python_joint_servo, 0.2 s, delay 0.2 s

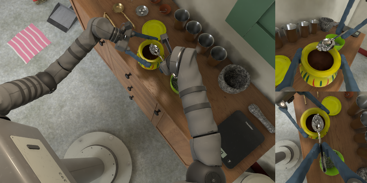R joints 83 15 -86 76 -119 80 -48, 634 58 946, 18 35 -92, 98 -11 15, 7. L joints 21 17 -2 92 -136 84 -76, 642 157 896, 51 -75 -42, -83 -56 0, 115. Camera 311 -148 1772, 18 22 -96, 76 -65 -1
right.servo_j([1.453, 0.256, -1.498, 1.322, -2.077, 1.400, -0.833])
right.gripper.move(0.007)
left.servo_j([0.372, 0.293, -0.027, 1.605, -2.371, 1.461, -1.328])
left.gripper.move(0.115)

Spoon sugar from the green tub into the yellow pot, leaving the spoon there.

right.servo_j([1.552, 0.172, -1.636, 1.373, -2.243, 1.419, -0.816])
right.gripper.move(0.000)
left.servo_j([0.373, 0.293, -0.028, 1.605, -2.372, 1.461, -1.327])
left.gripper.move(0.107)
